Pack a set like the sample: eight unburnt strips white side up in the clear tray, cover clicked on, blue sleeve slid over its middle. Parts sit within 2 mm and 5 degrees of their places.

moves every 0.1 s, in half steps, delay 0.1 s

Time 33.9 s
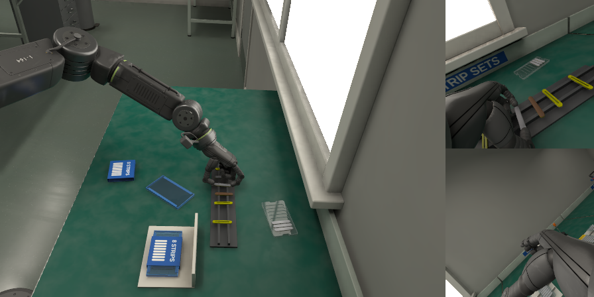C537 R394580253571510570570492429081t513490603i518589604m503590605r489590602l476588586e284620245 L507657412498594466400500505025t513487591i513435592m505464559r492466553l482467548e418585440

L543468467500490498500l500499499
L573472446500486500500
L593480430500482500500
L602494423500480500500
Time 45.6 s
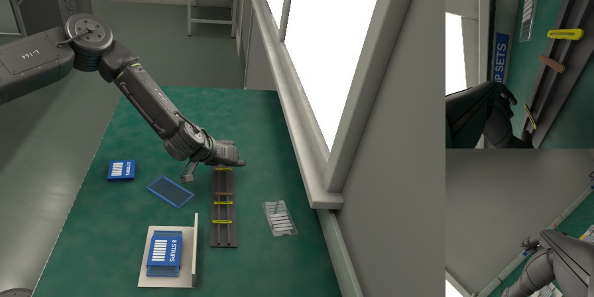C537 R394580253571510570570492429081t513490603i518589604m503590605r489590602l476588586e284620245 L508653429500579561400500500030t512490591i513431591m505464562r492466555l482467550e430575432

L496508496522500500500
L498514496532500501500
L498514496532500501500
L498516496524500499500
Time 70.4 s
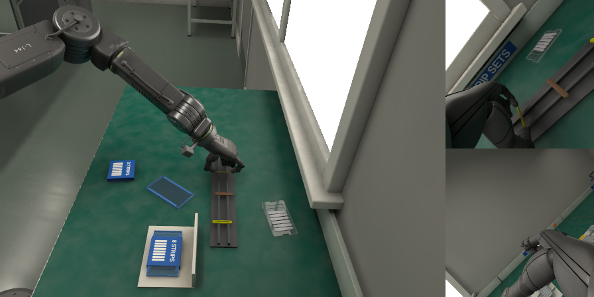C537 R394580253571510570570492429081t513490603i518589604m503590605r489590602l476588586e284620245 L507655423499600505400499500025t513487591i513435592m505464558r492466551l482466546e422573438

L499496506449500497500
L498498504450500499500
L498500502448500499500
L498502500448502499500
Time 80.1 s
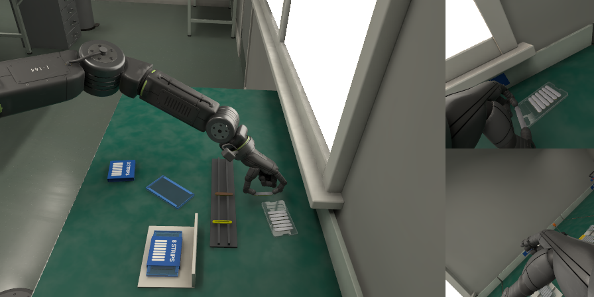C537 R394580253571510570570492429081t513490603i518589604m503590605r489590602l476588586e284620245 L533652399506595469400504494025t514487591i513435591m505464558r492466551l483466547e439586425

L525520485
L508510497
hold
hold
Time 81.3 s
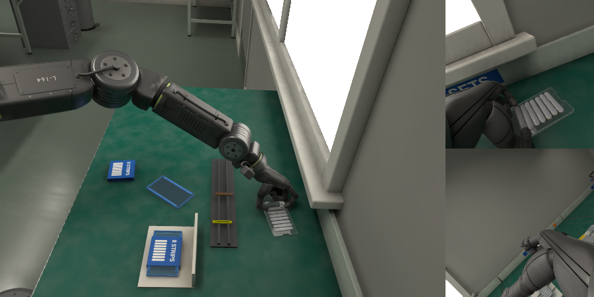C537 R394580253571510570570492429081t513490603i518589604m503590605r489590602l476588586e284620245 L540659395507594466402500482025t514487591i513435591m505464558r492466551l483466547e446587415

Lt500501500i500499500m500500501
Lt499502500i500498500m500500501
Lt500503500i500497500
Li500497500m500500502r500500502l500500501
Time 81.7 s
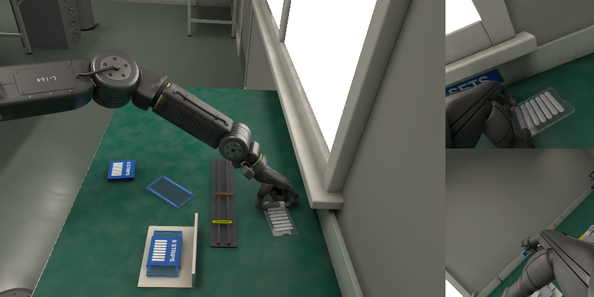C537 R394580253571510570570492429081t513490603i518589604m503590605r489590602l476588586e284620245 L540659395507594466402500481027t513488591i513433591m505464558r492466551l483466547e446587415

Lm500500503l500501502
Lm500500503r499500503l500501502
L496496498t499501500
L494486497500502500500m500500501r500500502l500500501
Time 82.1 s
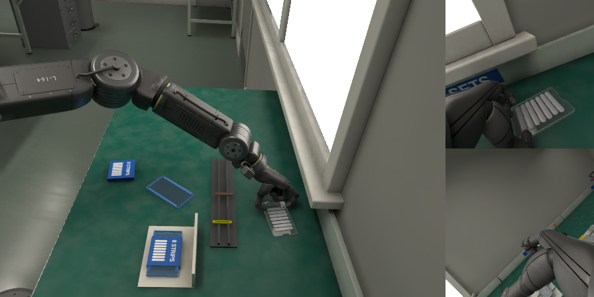C537 R394580253571510570570492429081t513490603i518589604m503590605r489590602l476588586e284620245 L540659395507594466402500481030t513490591i513431591m505464561r492466554l482467549e446587415

L485476494l500500501
L452466483500508500500
L416462467500512500500
L387466456500518500500
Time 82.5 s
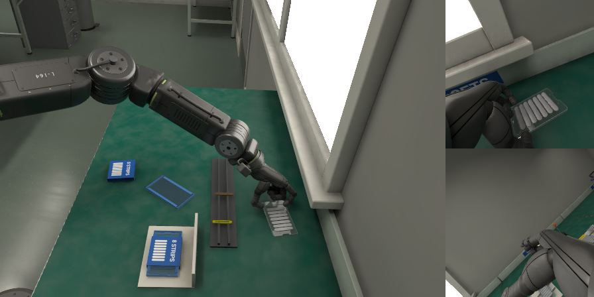C537 R394580253571510570570492429081t513490603i518589604m503590605r489590602l476588586e284620245 L536656393505594466401500484031t513491591i513431591m505464562r492466555l482467550e444586418

L374474449500520500500
L372488447500522500500
L378502449498520500500
L409512461498516500500e459496532
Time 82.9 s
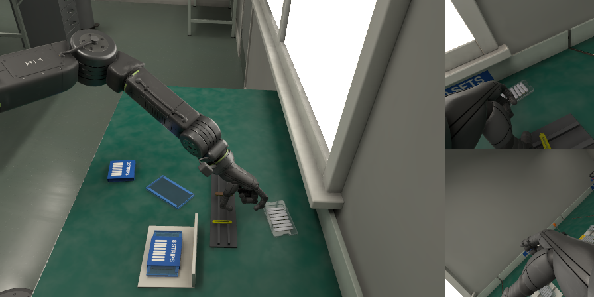C537 R394580253571510570570492429081t513490603i518589604m503590605r489590602l476588586e284620245 L516652385503594467400501494031t513491591i513431591m505464562r492466555l482467550e432583431

L443514476e480504516
L475512491e494506505
L490508497
hold
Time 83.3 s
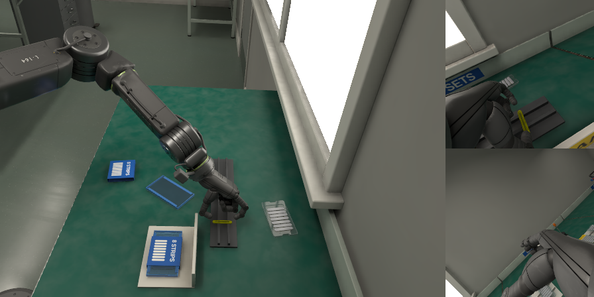C537 R394580253571510570570492429081t513490603i518589604m503590605r489590602l476588586e284620245 L507654381501594466400501499031t513491591i513431591m505464562r492466555l482467550e427583435

hold
hold
L496504500
L496508500
L496512500
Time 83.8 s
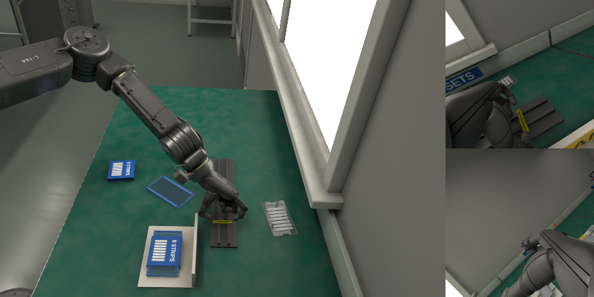C537 R394580253571510570570492429081t513490603i518589604m503590605r489590602l476588586e284620245 L507655381500594466400500500031t513491591i513431591m505464562r492466555l482467550e427583435

L498510500
L498508500
hold
hold
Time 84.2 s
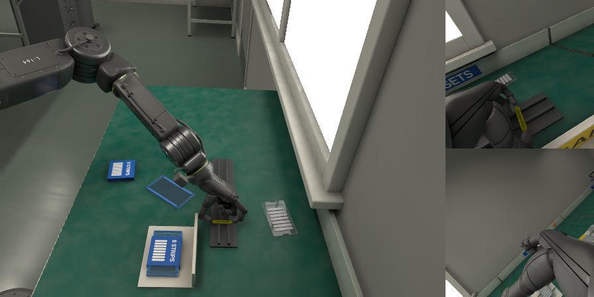C537 R394580253571510570570492429081t513490603i518589604m503590605r489590602l476588586e284620245 L507657381500594466400500500031t513491591i513431591m505464562r492466555l482467550e427583435

hold
Lt501497500i500503500
Lt501495500i500505500
Li500505500
Lt500497500i500501500
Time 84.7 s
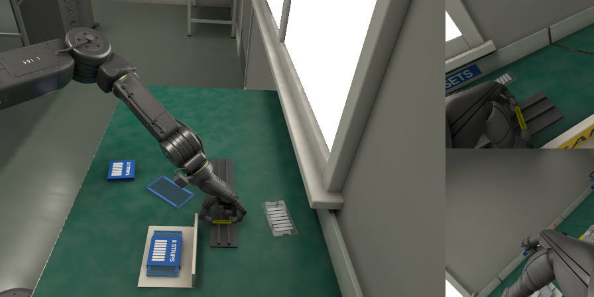C537 R394580253571510570570492429081t513490603i518589604m503590605r489590602l476588586e284620245 L507657381500594466400500500026t513488591i513434591m505464562r492466555l482467550e427583435

Li500502499m500500499r500500499l500500499
Lm500500498r500500498l500500498
L498498500t500498499m500500497r500500497
L498490502l500500498
L497482508m500500498r500500498l500499498
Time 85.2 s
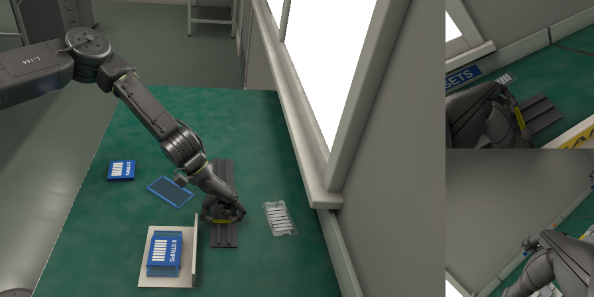C537 R394580253571510570570492429081t513490603i518589604m503590605r489590602l476588586e284620245 L507657381500594466400500500025t513487591i513435591m505464560r492466553l482467548e427583435

L498470540r500499498
L498464577500500500500e466482522
L500468611e457484527
L499478625e455498527
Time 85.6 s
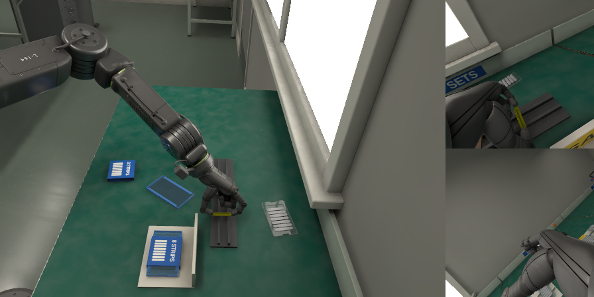C537 R394580253571510570570492429081t513490603i518589604m503590605r489590602l476588586e284620245 L507654386500594466400500500025t513487591i513435591m505464558r492465551l482466546e425581437

L500488633e455520527
L500498635e454538523
L499510629e463554516
L498520617e475556509
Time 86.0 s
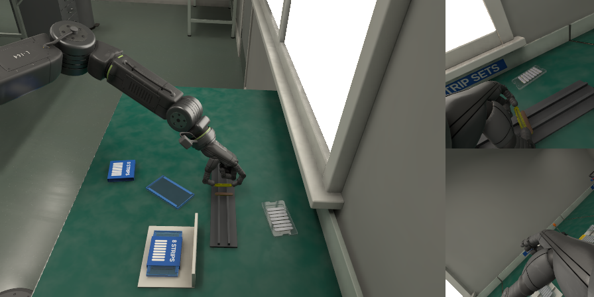C537 R394580253571510570570492429081t513490603i518589604m503590605r489590602l476588586e284620245 L507651408500594466400500499025t513487591i513435591m505464558r492465551l482466546e417583441

L499522583e486546501
L499520546
L498510516
hold
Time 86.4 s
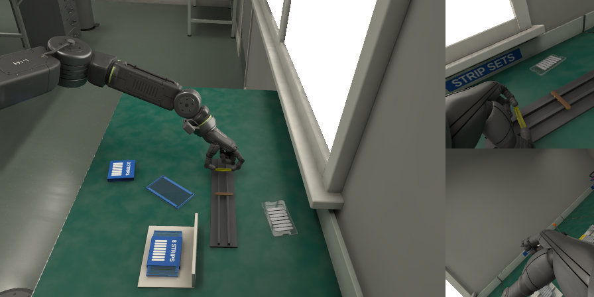C537 R394579253571510570570492429081t513490603i518589604m503590605r489590602l476588586e284620245 L508654423500594465400500500025t513487591i513435591m505464558r492465551l482466546e413591442

hold
hold
L498502500
L498504500
L498506500
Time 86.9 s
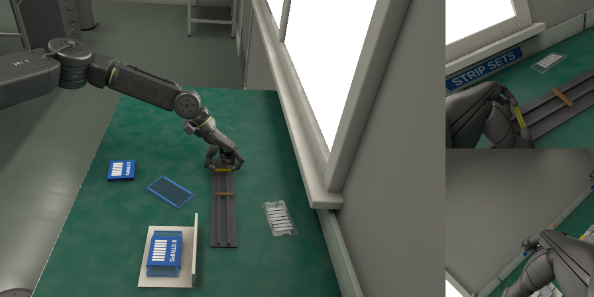C537 R394580253571510570570492429081t513490603i518589604m503590605r489590602l476588586e284619245 L507655424500594466400500500025t513487591i513435591m505464558r492465551l482466546e413592442

L498506500
L498504500
Li500502500
Lt500499500i500501500
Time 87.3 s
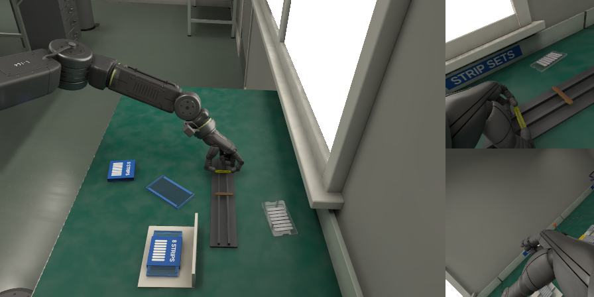C537 R394580253571510570570492429081t513490603i518589604m503590605r489590602l476588586e284619245 L507657424500594466400500500025t513487591i513435591m505464558r492465551l482466546e414592442

Lt500501500i500499500
Lt499502500
Lt500503500i500497500
Lm500500502r500500502l500500501
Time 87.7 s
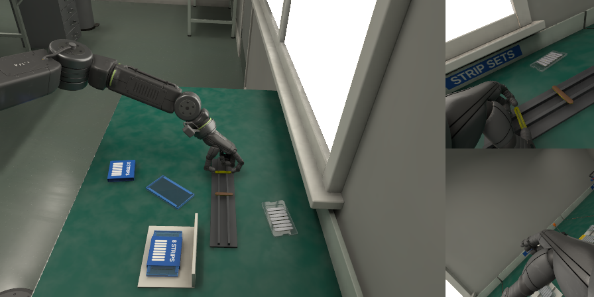C537 R394580253571510570570492429081t513490603i518589604m503590605r489590602l476588586e284619245 L507657424500594466400500500026t513488591i513434591m505464558r492465551l482466546e414592442

Lt500502500m500500503l500501502
Lm500500503l501501502
Lm500500502r500500502l501501502
L498488500502500500500
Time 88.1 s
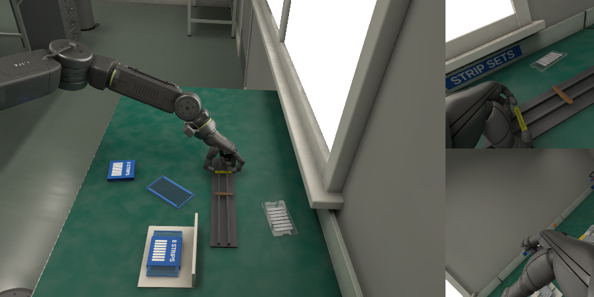C537 R394580253571510570570492429081t513490603i518589604m503590605r489590602l476588586e284619245 L508657424500594466400500500030t513490591i513432591m505464561r492465553l482467548e414592442

L498480500506500499500m500500501l500500501
L498476498516500500500r500501501l500500501
L496482498528500501500
L498488498538500500500
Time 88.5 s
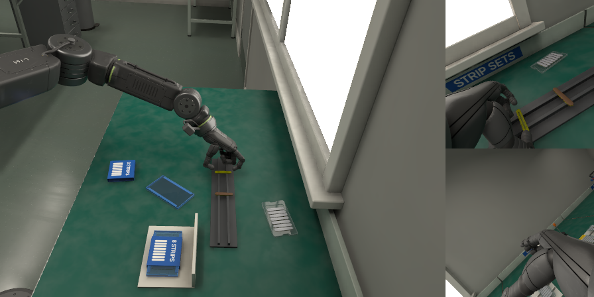C537 R394580253571510570570492429081t513490603i518589604m503590605r489590602l476588586e284620245 L508654424500596471400500500030t513490591i513432591m505464562r492466555l482467550e414590442

L498494496544500501500r500500501
L497496494546500501500
L497498494546500501500
L497498494546500499500
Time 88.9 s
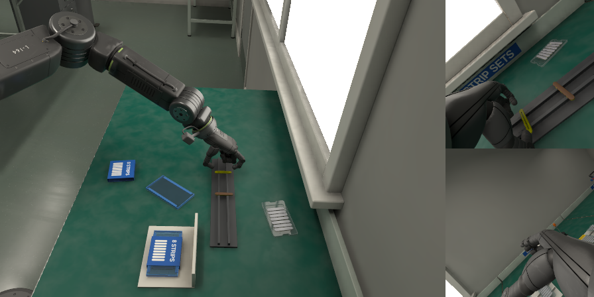C537 R394580253571510570570492429081t513490603i518589604m503590605r489590602l476588586e284620245 L507654424499600495400499499030t513490591i513432591m505464562r492466556l482467550e418577440

L498498496546500499500
L498498498548500499500
L498498498548500499500
L500498498548500499500
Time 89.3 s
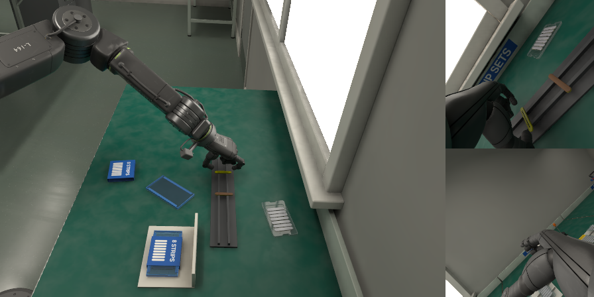C537 R394580253571510570570492429081t513490603i518589604m503590605r489590602l476588586e284620245 L507654425499597522400499499030t513490591i513432591m505464562r492466556l482467550e422573437

L500498498548500499500
L500500498546500499500
L498500498544500499500
L498500498536500500500
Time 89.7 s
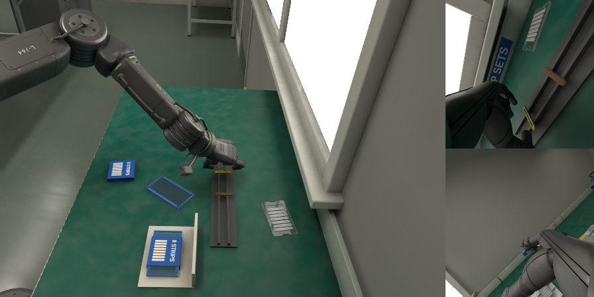C537 R394580253571510570570492429081t513490603i518589604m503590605r489590602l476588586e284619245 L508653425500588548400500499030t513490591i513432591m505464562r492466556l482467550e427573434

L498498498528500501500
L498498498518500500500
hold
hold
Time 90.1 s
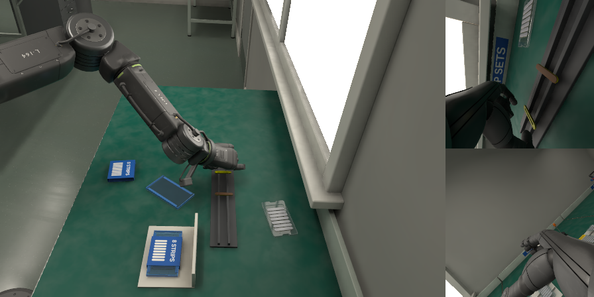C537 R394580253571510570570492429081t513490603i518589604m503590605r489590602l476588586e284619245 L508653425500579561400500500030t513490591i513432591m505464562r492466556l482467550e431574431

L498498502502500500500
hold
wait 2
L498504500510498501500
L498508500520496500500
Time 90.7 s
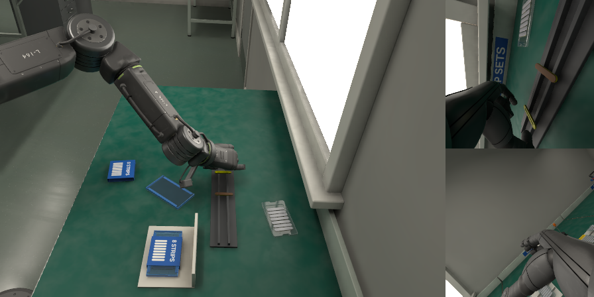C537 R394580253571510570570492429081t513490603i518589604m503590605r489590602l476588586e284619245 L508653425500578562400500499030t513490591i513432591m505464562r492466556l482467550e431575431

L498514500530496501500
L498514500532496501500
L498516500524496501500
L498514500516498500500
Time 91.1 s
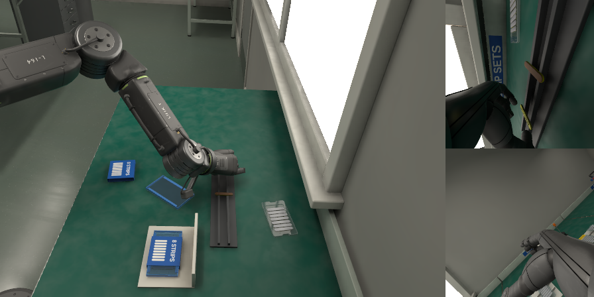C537 R394580253571510570570492429081t513490603i518589604m503590605r489590602l476588586e284619245 L508655426498568573400500497030t513490591i513432591m505464562r492466556l482467550e436577427

hold
hold
hold
hold
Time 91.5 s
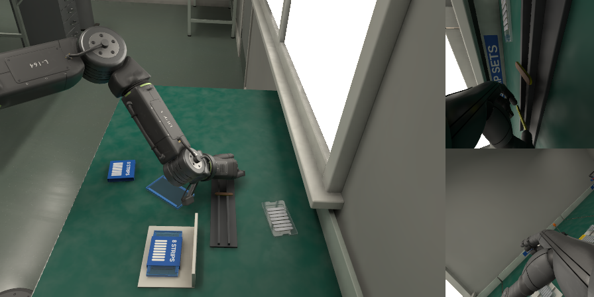C537 R394580253571510570570492429081t513490603i518589604m503590605r489590602l476588586e284619245 L508657426497564577400500497030t513490591i513432591m505464562r492466556l482467550e438578425

Lt500495500i500505500
hold
Li500505500
Lt500499500i500502500r500500499
Lt500498499i500502499m500500498r500500498l500500498
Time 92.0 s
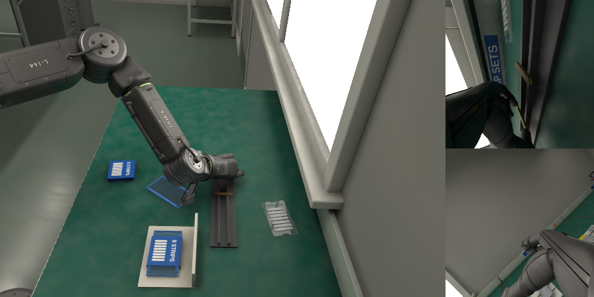C537 R394580253571510570570492429081t513490603i518589604m503590605r489590602l476588586e284619245 L508657426497564577400500497026t513488591i513435592m505464562r492466556l482467550e438578425

Lt501497499i501503499m500500497r500500497
L498496500l500500498
L498488500496500498500m500500498r499500498l500499498
L498484500488500499500m500500498
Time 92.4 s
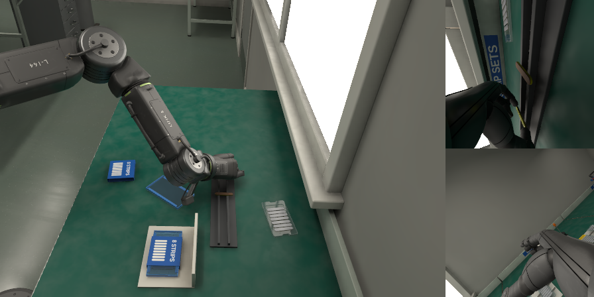C537 R394580253571510570570492429081t513490603i518589604m503590605r489590602l476588586e284619245 L508657426497564577400500497025t513487590i514435591m505464559r492466553l482467548e438578425

L496484502474500499500r500499499
L496486502464500498500t500498500i500502500r500499499
L496490502456500499500i500502500e459486534
L498490502452500499500t500501500i500500501m500500505r500501504l500501504
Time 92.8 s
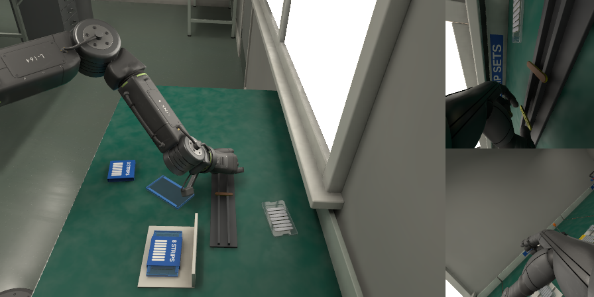C537 R394580253571510570570492429081t513490603i518589604m503590605r489590602l476588586e284619245 L508655426498575567400500497021t513485590i514438591m505464558r492465551l482466547e435576428

L498492502450500499500t500499500i500502500m500500503r500501503l500501503
L498492504449502497500i499499500m500499504
L498494504460502498500r500500501
L498496502474500499500m500500501
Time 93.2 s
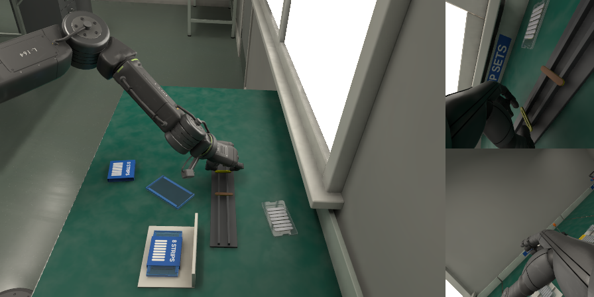C537 R394580253571510570570492429081t513490603i518589604m503590605r489590602l476588586e284620245 L508655425498590543400499497020t513484590i514438591m505463562r492466554l482467549e428574433

Lr500500501l501500501
hold
hold
L498492500502500500500t500502500i500498500
L498486500508500499500t498507501i499493500
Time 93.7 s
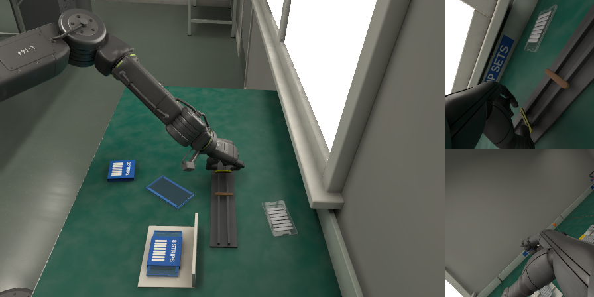C537 R394580253571510570570492429081t513490603i518589604m503590605r489590602l476588586e284620245 L508655425498593536400499497020t513483590i514438591m505464562r492466555l482467550e426574435

L498488502520498500500
L498494502530498501500t499505500
L498500502536498500500t501502500i500499500
L500500502536498500500
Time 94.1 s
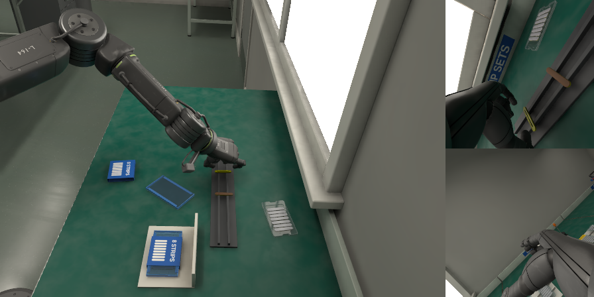C537 R394580253571510570570492429081t513490603i518589604m503590605r489590602l476588586e284620245 L508653426498590544400499496030t512490591i513431591m505464562r492466555l482467550e427573434

L498500502530498499500
L498500502522498500500
hold
L498500502508500499500
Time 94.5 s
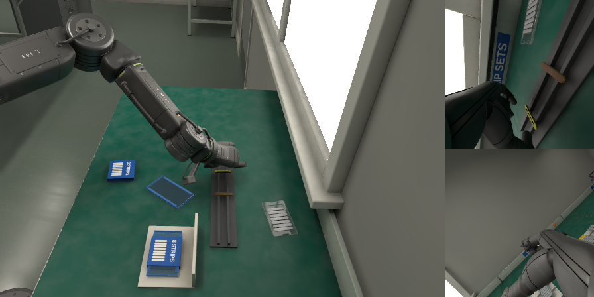C537 R394580253571510570570492429081t513490603i518589604m503590605r489590602l476588586e284620245 L508653426497581559400500495031t513491591i513431591m505464562r492466555l482467550e431574431

hold
hold
L498498500500500500500
hold
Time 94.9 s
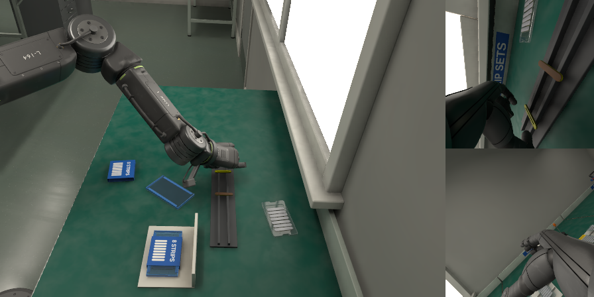C537 R394580253571510570570492429081t513490603i518589604m503590605r489590602l476588586e284620245 L508653427497579562400500495031t513491591i513431591m505464562r492466555l482467550e432575430

hold
L498504498510500501500
L496508498520500502500
L496514496530500501500
L496516496532500501500
L498516498524500501500
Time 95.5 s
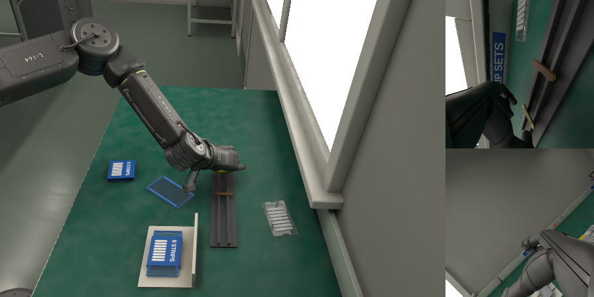C537 R394580253571510570570492429081t513490603i518589604m503590605r489590602l476588586e284620245 L508655427497573568400500495031t513491591i513431591m505464562r492466555l482467550e435576428

L498514498516500500500
L496508500
L496504500
hold
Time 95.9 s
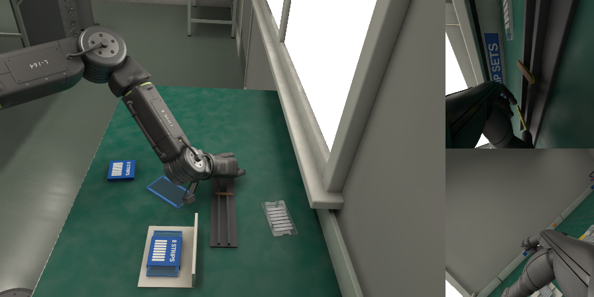C537 R394580253571510570570492429081t513490603i518589604m503590605r489590602l476588586e284620245 L508657426496565576400500495031t513491591i513431591m505464562r492466555l482467550e438578425

hold
hold
Lt500496499i500505500
hold
Lt501496499i501505500
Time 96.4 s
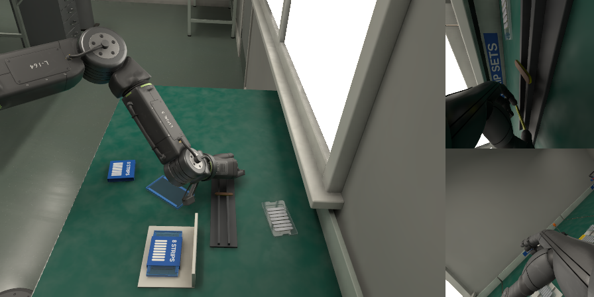C537 R394580253571510570570492429081t513490603i518589604m503590605r489590602l476588586e284620245 L508657427496564577400500495028t513489591i513433591m505464562r492466555l482467550e438579425

Lt500498500i500501500
Lt500498500i500501499m500500498r500500498l500500498
Li500503499m500500497
L498494500498500500500t500498500r500500497l500500498
